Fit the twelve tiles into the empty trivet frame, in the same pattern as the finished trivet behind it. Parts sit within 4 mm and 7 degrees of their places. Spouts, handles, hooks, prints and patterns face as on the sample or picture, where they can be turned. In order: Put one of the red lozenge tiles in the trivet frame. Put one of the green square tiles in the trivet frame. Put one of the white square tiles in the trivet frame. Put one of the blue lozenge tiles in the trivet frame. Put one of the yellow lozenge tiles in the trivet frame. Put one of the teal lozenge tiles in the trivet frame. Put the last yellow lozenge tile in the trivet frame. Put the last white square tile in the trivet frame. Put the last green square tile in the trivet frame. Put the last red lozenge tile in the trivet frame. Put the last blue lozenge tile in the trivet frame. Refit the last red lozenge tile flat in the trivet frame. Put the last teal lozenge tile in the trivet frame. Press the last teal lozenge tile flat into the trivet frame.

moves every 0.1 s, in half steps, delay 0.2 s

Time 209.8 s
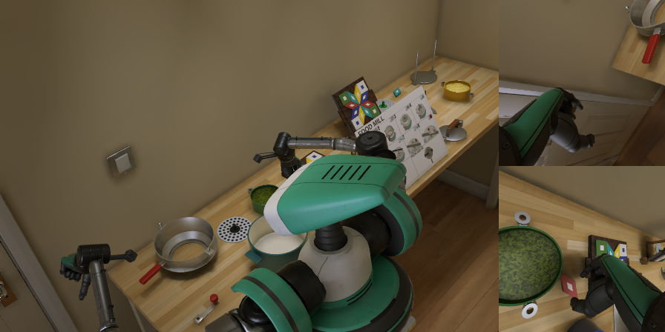C537 R508797605522590463497538592028t515517624i515577625m506543574r490540566l479540559e571727558 L356750464460589480544499410035t515488624i515419626m506456574r490460566l479461560e419724376

R509502495515530522500
R509502495515530522500
R507504493518528522500
R506504495519528521500
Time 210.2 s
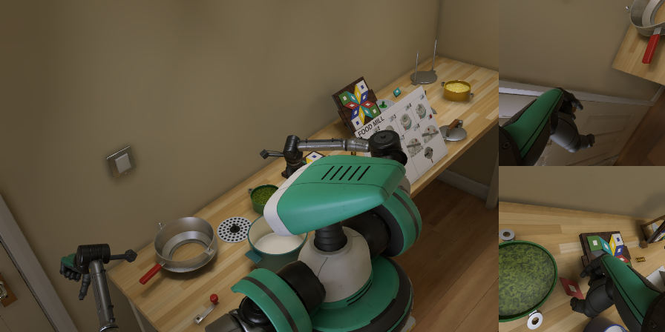C537 R508798604500596471511529595028t515517624i515577625m506543574r490540566l479540559e581726557 L356750464459589480544499410035t515488624i515419626m506456574r490460566l479461560e419725376

R505506493519530518500
R505504493519530518500
R505504493521530516500
R505506493521530516500
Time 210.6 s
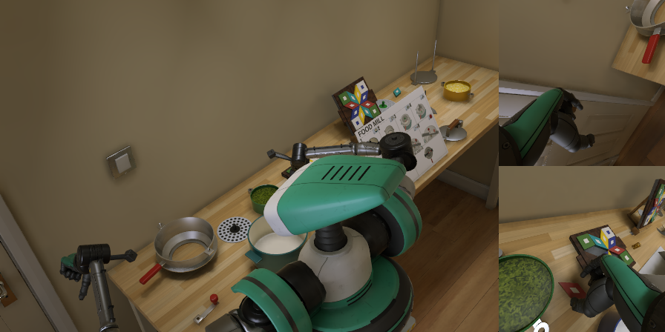C537 R509799604481597485527520594028t515517624i515577625m506543574r490540566l479540559e589728554 L356750464460589480544499410035t515488624i515419626m506456574r490460566l479461560e419725376

R503506494522530515500
R503506494522528515500
R502506493522526512500
R500504494519522509500e491502502
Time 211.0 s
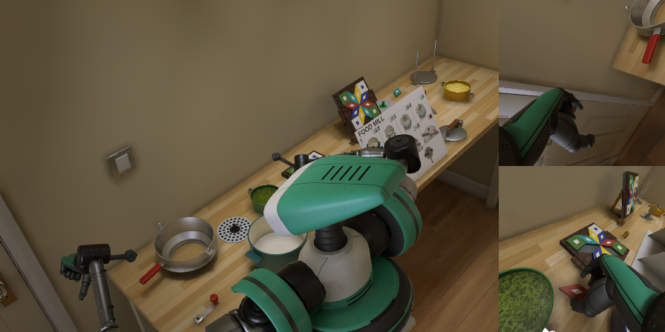C537 R509799603469595505545510589028t515517624i515577625m506543574r490540566l479540559e592729553 L356750464459589480544499410035t515488624i515419626m506456574r490460566l479461560e419725376

R499504496514518506500
R500502497511514506500
hold
hold
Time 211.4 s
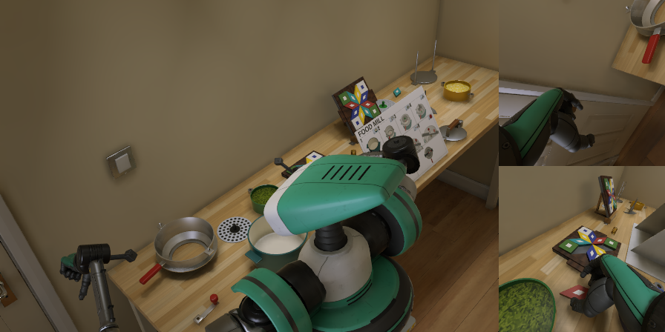C537 R509800603464590523558502581028t515517624i515577625m506543574r490540566l479540559e591730554 L356750464459589480544500410035t515488624i515419626m506456574r490460566l479461560e419724376

hold
R503508497501498499500
R505516493501494499500
R505524493
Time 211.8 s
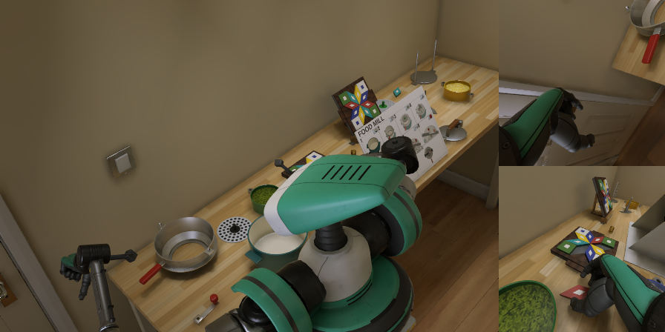C537 R509801603464589527561501579028t515517624i515577625m506543574r490540566l479540559e590731554 L356750464460589480544499410035t515488624i515419626m506456574r490460566l479461560e419724376

R503524497t500502500i500498500
R500520500t500504500i500497500
R500512500t500502500i500499500
R500506500t500504500i500497500
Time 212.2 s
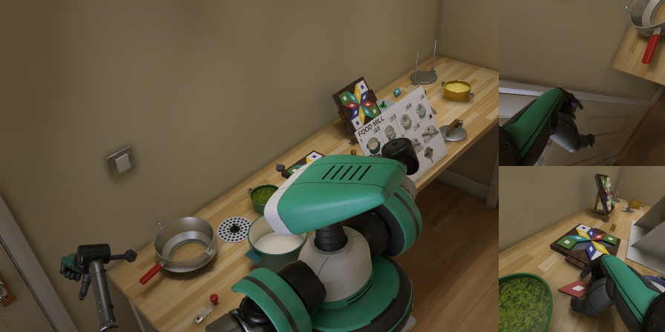C537 R510805602464589527559500581027t515518624i515576625m506543574r490540566l479540559e590732554 L356750464459589480544499410035t515488624i515419626m506456574r490460566l479461560e419724376

Rt501508499i501492499m500500498r500500497l500500498
Rt500502500i500498500m500500501r500500499l500499500
Ri499500500m500500501r500500501
Rt500501500i500498500r500500501l500500501
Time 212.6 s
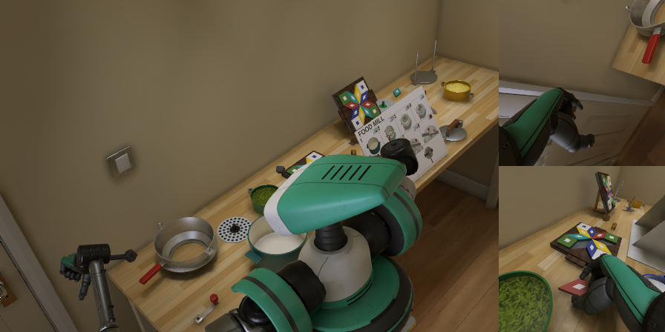C537 R510807602464589527559500581019t515523624i516571625m506543573r490540565l479540558e590733554 L356750464459589480544499410035t515488624i515419626m506456574r490460566l479461560e419724376

Rt501507499i501492499m500500498r500500499l500501499
Rt501513497i502487497m500500497r500500497l501500497
Rt501513497i501488497m500500497r500500497l501501497
R500492500t501513497i501488497m500500497r500500497
R500484500m500500497r500500497l500500498
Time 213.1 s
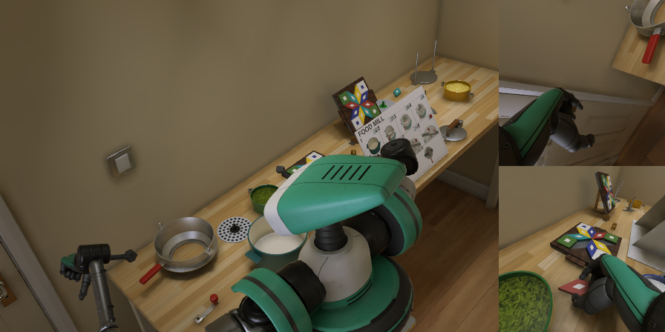C537 R510807602464589527559500581017t515524624i516569625m506543572r490540564l479539557e590733554 L356750464459589480544499410035t515488624i515419626m506456574r490460566l479461560e419724376

R500474500m500500497r500500497l500500498
R500468500m500500497r500500497l500500498
R503462506501494499500
R506462516503484497500m500500497r500501497l500501498
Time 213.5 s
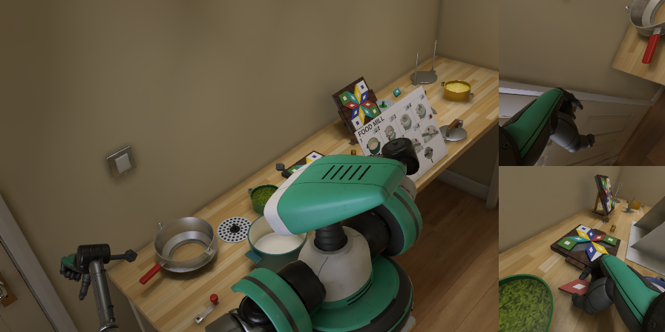C537 R510803602464589526559500581017t515525624i515569625m506543568r490540560l479540554e591732553 L356750464460589480544499410035t515488624i515419626m506456574r490460566l479461560e419724376

R516466535503476497500
R522470553504470499500
R527474570506466497500m500501498r499501499l500501499
R529482579509464498500
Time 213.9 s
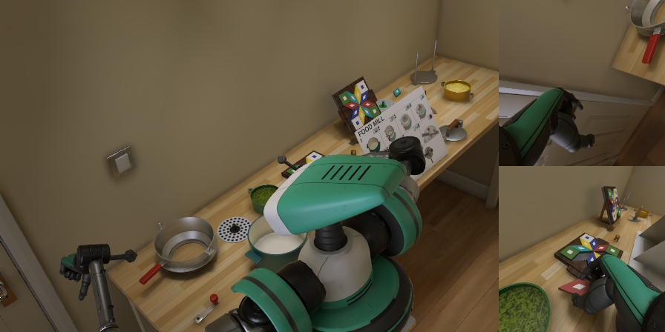C537 R512796607462590523549498587017t515525624i515569625m506543565r490541557l478541552e595730552 L356750464460589480544499410035t515488624i515419626m506456574r490460566l479461560e419724376

R531492583509462498500
R532502582507462499500m500501499r500502499
R530510573507466499500e506496497
R526518560506472500500e493496504
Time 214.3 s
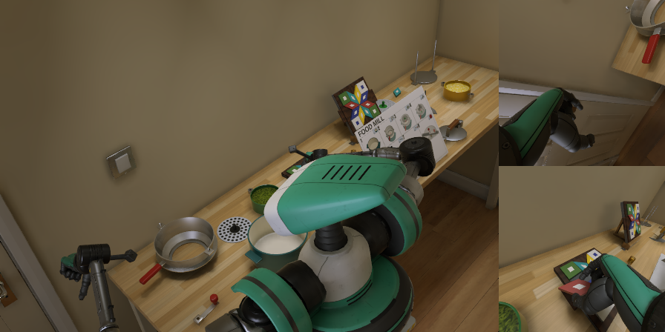C537 R517793623459589517524493597017t515525624i515569625m506544563r490542556l478542551e602729549 L356750464460589480544499410035t515488624i515419626m506456574r490460566l479461560e419724376

R515522540506478500500
R510522523504484502500
R505518509503490500500
hold
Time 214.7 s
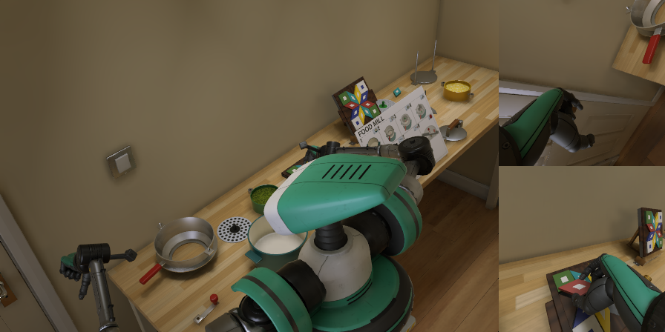C537 R521797633456589512505489599018t515525624i515569625m506545562r490543556l478542551e602729549 L356750464459589480544500410035t515488624i515419626m506456574r490460566l479461560e419724376

hold
hold
R500504497501502501500
R499510496501504504500
R499514496501502504500
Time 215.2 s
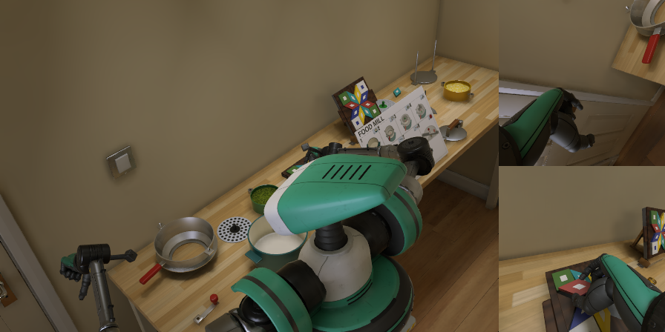C537 R522799634456589512502488599018t515525624i515569625m506545562r490543556l478542551e601729549 L356750464460589480544499410035t515488624i515419626m506456574r490460566l479461560e419724376

R499510499
R500508500
R500506500
R501504501
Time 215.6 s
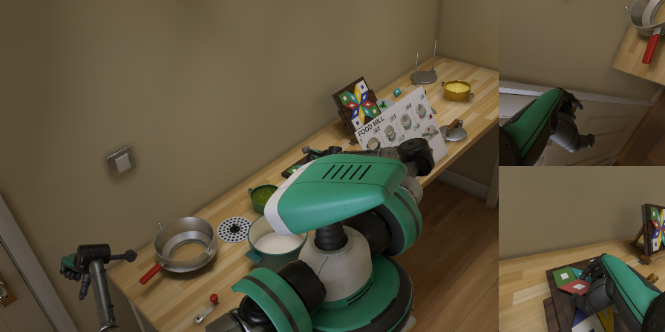C537 R521801634454588513504487599018t515525624i515569625m506545562r490543556l478542551e601730549 L356750464459589480544499410035t515488624i515419626m506456574r490460566l479461560e419724376

R503502503t501510498i501491498
Rt500503500i500497500
Rt500499500i500501500
Rt500499500i500501500
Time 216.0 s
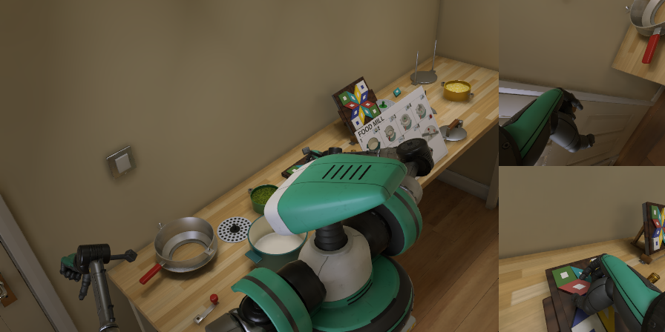C537 R522802634454588513504487599018t515524624i515569625m506545562r490543556l478542551e600731549 L356750464459589480544499410035t515488624i515419626m506456574r490460566l479461560e419724376

Rt500498500i500501500
Rt500498500i500501500
hold
hold
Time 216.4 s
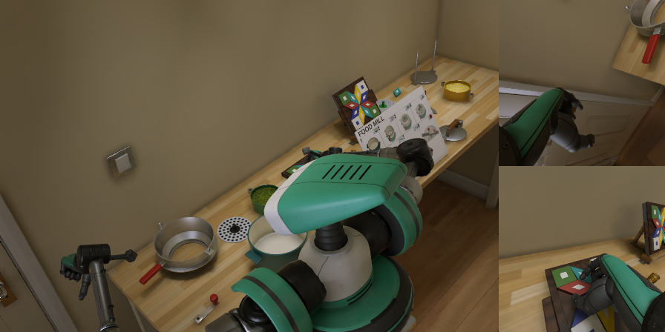C537 R522802634454588513504487599020t515523624i515571625m506545562r490543556l478542551e600731549 L356750464459589480544499410035t515488624i515419626m506456574r490460566l479461560e419724376

R500498500
R500490500t500498500
R500480500m500500501r500499501l500500501
R500470500i500501500m500499505r500498503l501498503
R500466500t500497500i500504500m500498507r500497504l501497504
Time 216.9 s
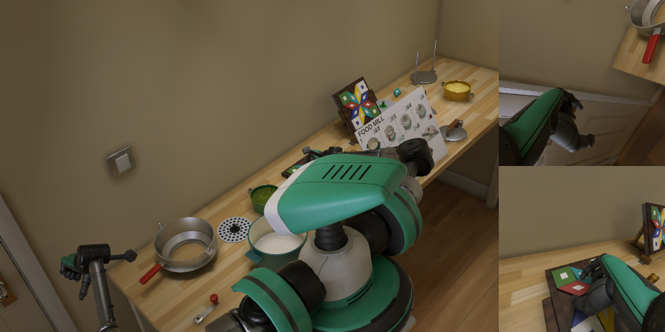C537 R522801634454588513504487599023t515521624i515572625m506545562r490543556l478542551e601730549 L356750464460589480544499410035t515488624i515419626m506456574r490460566l479461560e419724376

R500464500500496494500t500496500i500505500m500498508r500499506l500499504
R500460500499494487500m500500506r500499504l500500503
R501450499497490479500m500500504l500500503
R504440499495486474500r500500502
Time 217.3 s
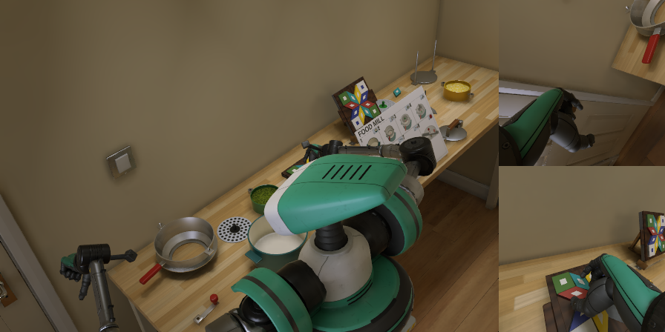C537 R522794634456589513502487599027t515518624i515576625m506543571r490541562l478540556e602729548 L356750464459589480544499410035t515488624i515419626m506456574r490460566l479461560e419724376

R512430495495484472500m500500501r500500502
R519426494497482470500r500500502l501500501
R526426490499482466500r500500502l501500501
R532430490499482466500m500500501
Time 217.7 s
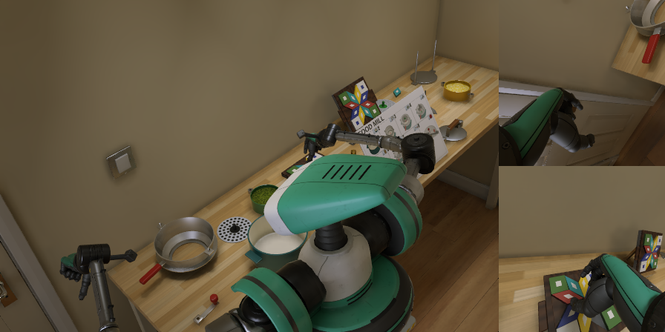C537 R524782633472596507491491599029t515517624i515577625m506543574r490540564l478539558e602726548 L356750464460589480544499410035t515488624i515419626m506456574r490460566l479461560e419724376

R537436487500482465500l500500501
R543440485501482466500
R546444482503482468500
R549450482503482468500
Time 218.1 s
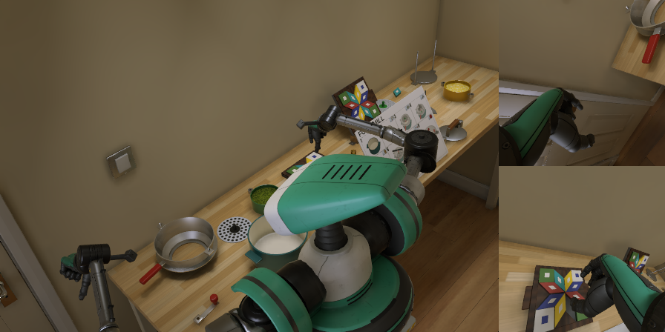C537 R532768631495600504476495597029t515517624i515577625m506543574r490540566l479539559e604723548 L356750464460589480544499410035t515488624i515419626m506456574r490460566l479461560e419724376

R547460483503484470500
R542470486502486476500
R534482487502490482500
R524490491502492487500
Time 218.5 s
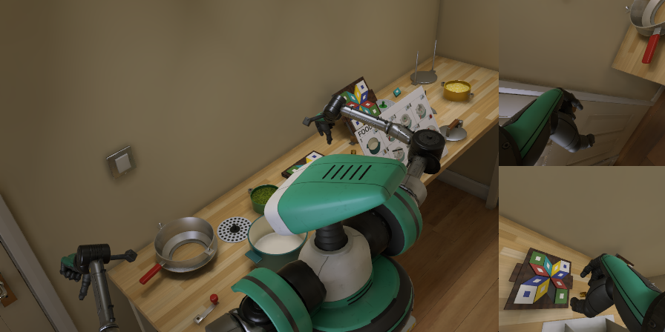C537 R542759628515599507464499593029t515517624i515577625m506543574r490540566l478539560e607721545 L356750464459589480544499410035t515488624i515419626m506456574r490460566l479461560e419724376

R514496495502496493500
hold
hold
hold
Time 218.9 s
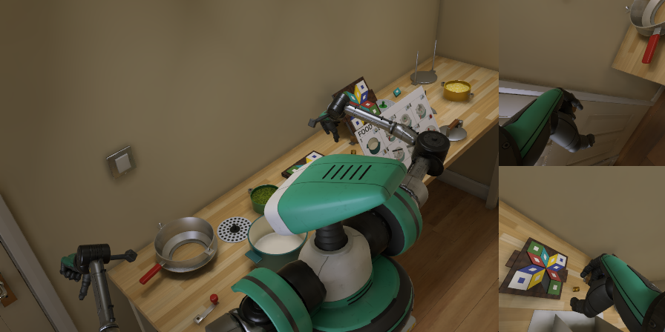C537 R547757626522597509460500592029t515517624i515577625m506543574r490540566l478539560e609722544 L356750464459589480544499410035t515488624i515419626m506456574r490460566l479461560e419724376

B500499500
B499497501
B498494502
B497490503
B497486504
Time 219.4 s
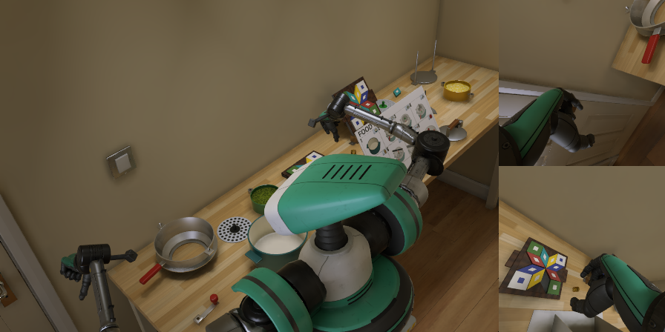C537 R547757626523597509460501592029t515517624i515577625m506543574r490540566l478539560e610722544 L357750464460589480544499410035t515488624i515419626m506456574r490460566l479461560e419724376

B496483505
B495480506
B493477507
B493473508
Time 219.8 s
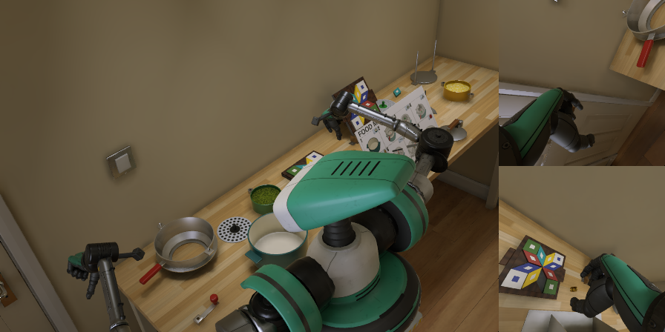C537 R550757629522597510459501591029t515517624i515577625m506543574r490540566l478539560e613722547 L362750464460589479545499411035t515488624i515419626m506456574r490460566l479461560e425724377

B492470509
B492467509
B491465510
B490462511
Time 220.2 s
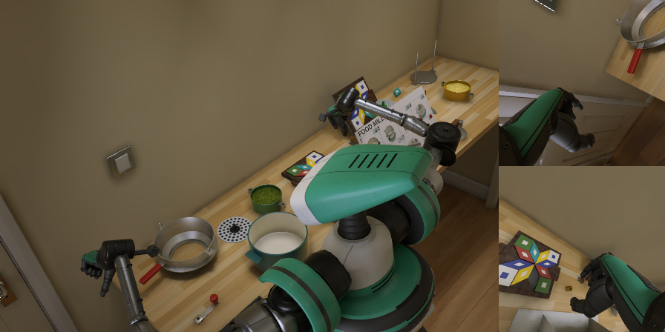C537 R556756635522597510457500590029t515517624i515577625m506543574r490540566l478539560e621722554 L372750465460589478547500412035t515488624i515419626m506456574r490460566l479461560e436724380

B489459512
B489456513
B488454514
B487452515
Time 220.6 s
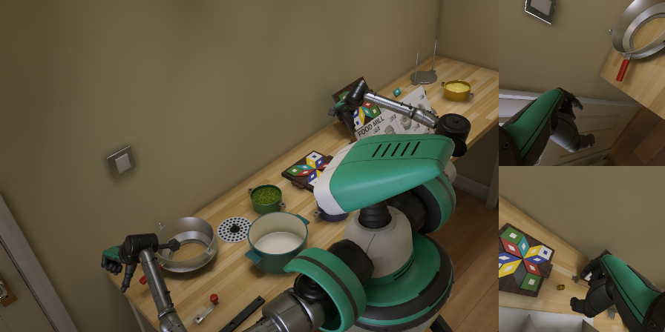C537 R564756643522597511454500589029t515517624i515577625m506543574r490540566l478539560e631722564 L385750468461589477550499413035t515488624i515419626m506456574r490460566l479461560e452724384

B487449515
B487447515
B487446516
B486445516
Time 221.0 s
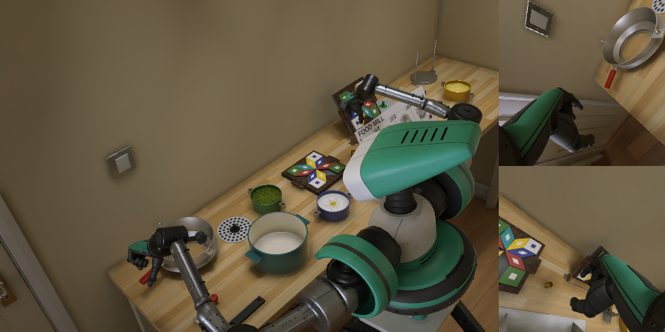C537 R574756654521597512450500587029t515517624i515577625m506543574r490540566l478539560e644722577 L403750471462589475554500416035t515488624i515419626m506456574r490460566l479461560e473724390

B485443517
B485442517
B485441518
B485440517
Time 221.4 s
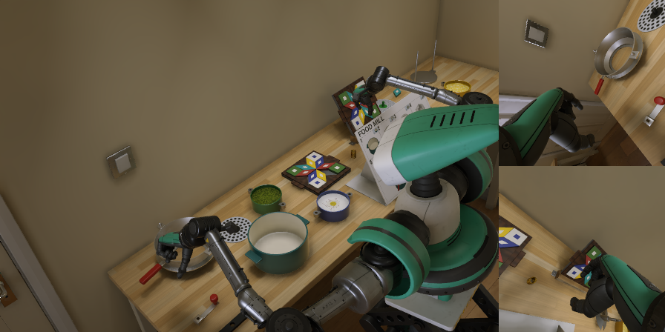C537 R585757667521597513446501584029t515517624i515577625m506543574r490540566l478539560e658722593 L423750476463589474558499418035t515488624i515419626m506456574r490460566l479461560e496724398

B485439518
B485439518
B485439518
B484439518
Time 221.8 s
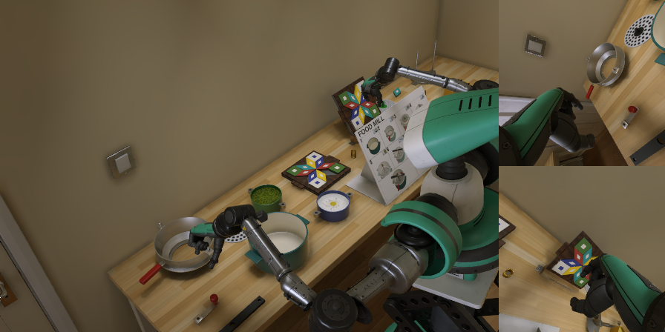C537 R596757681520597514442500581029t515517624i515577625m506543574r490540566l478539560e673722611 L443750482465589472562500421035t515488624i515419626m506456574r490460566l479461560e520724408

B484439518
B484440518
B485440517
B485441517
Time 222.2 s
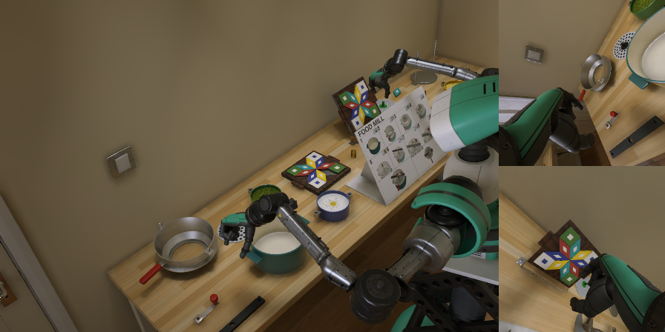C537 R607757696519597515438500578029t515517624i515577625m506543574r490540566l478539560e687722630 L464750490466589470566499425035t515488624i515419626m506456574r490460566l479461560e545724420

B486442517
B486443517
B486444516
B486446516
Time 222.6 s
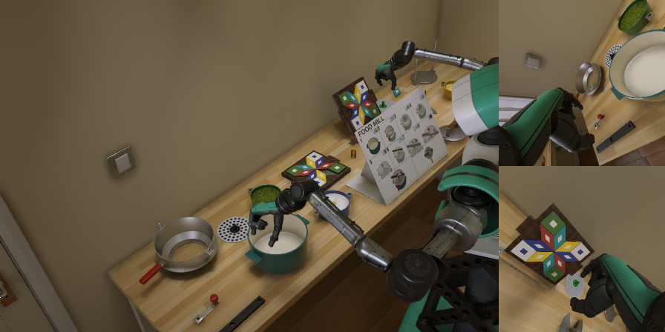C537 R616757711519597516434500575029t515517624i515577625m506543574r490540566l478539560e699722649 L484750498468589468569500428035t515488624i515419626m506456574r490460566l479461560e568724432

B487448515
B487450515
B487452514
B488455514
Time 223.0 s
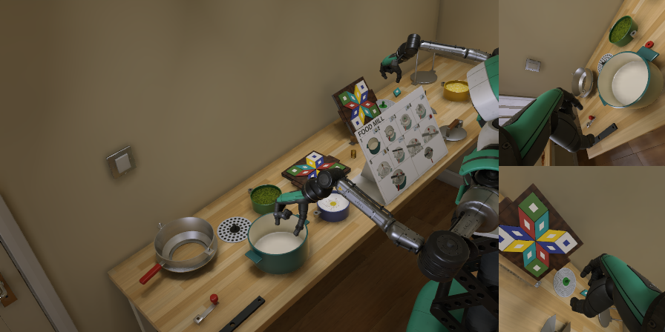C537 R624757725518597516431500572029t515517624i515577625m506543574r490540566l478539560e710722667 L501750507469589467572500431035t515488624i515419626m506456574r490460566l479461560e588724444

B489457513
B490459512
B490462511
B491465510
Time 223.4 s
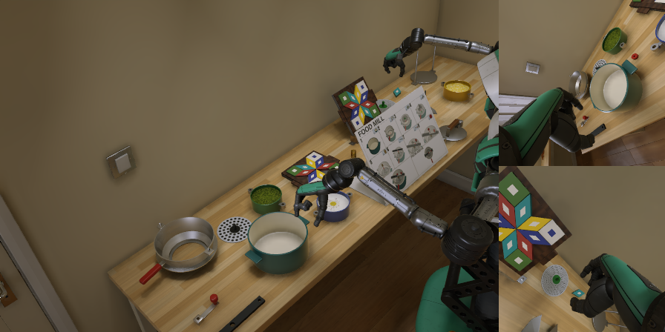C537 R630757737517597517428500569029t515517624i515577625m506543574r490540566l478539560e718722683 L516750514470589466575500434035t515488624i515419626m506456574r490460566l479461560e606724455

B492468509
B493470509
B493474508
B494477507
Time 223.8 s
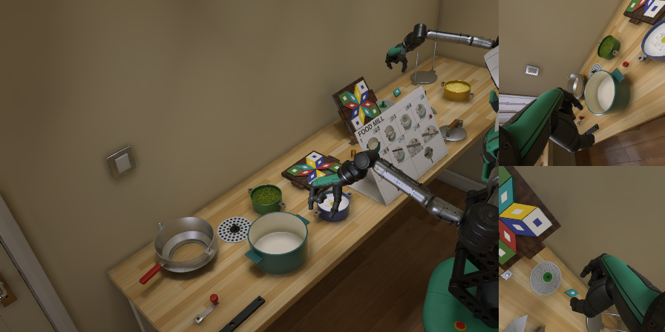C537 R634757747517597518426500567029t515517624i515577625m506543574r490540566l478539560e724722695 L527750520471589465577500436035t515488624i515419626m506456574r490460566l479461560e618724465

B495481505
B496484505
B496487504
B497490503
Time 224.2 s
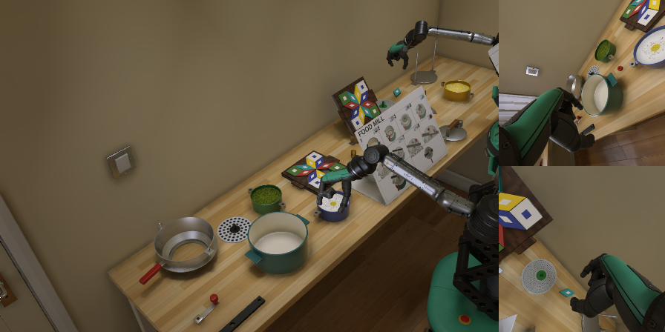C537 R637757753516597518425501566029t515517624i515577625m506543574r490540566l478539560e728722704 L534750524472589464578499437035t515488624i515419626m506456574r490460566l479461560e627724471

B498494502
hold
hold
hold
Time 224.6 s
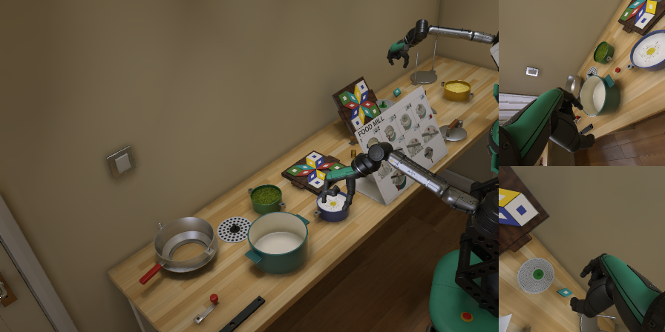C537 R638757755516597518424501565029t515517624i515577625m506543574r490540566l478539560e730722708 L536750526472589464579499438035t515488624i515419626m506456574r490460566l479461560e631724474

R502502509500496500500
R508506520500492500500
R514516533500486500500
R517524542500478500500
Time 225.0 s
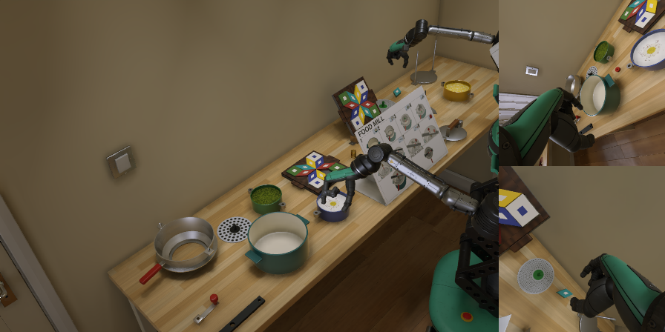C537 R637757756516597519423500564029t515517624i515577625m506543574r490540566l478539560e730722708 L536750525472589464579499438035t515488624i515419626m506456574r490460566l479461560e631724474

R521538552500472500500
R522550559500468500500
R523562560500464500500
R523568558501462501500
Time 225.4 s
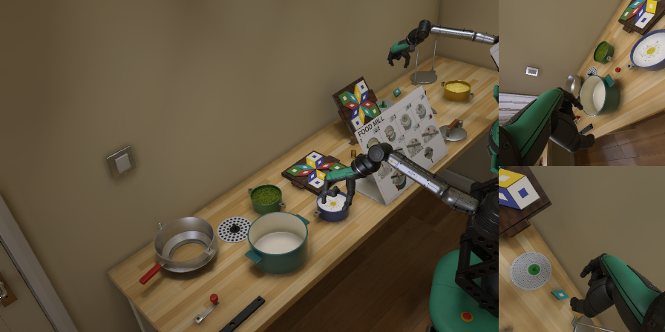C537 R641763765513597520414501550029t515517624i515577625m506543574r490540566l478539560e732723707 L536750526472589464579499438035t515488624i515419626m506456574r490460566l479461560e631724474

R521574552501462501500
R517580545501462501500
R514584536500462500500
R513582529501462499500
